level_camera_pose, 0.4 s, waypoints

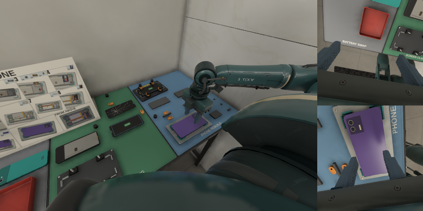R 145 403 337, 0 100 0, 52 0 -85, 50. L -449 207 24, 0 100 0, 85 0 53, 110. Base. Head -32 45. Camera 480, 0 71 71, 100 0 0
R536601334500600500552500415050 L388552256500600500585500553110 B500500500 E500500

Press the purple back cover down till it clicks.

R536585334500600500552500415080 E501500
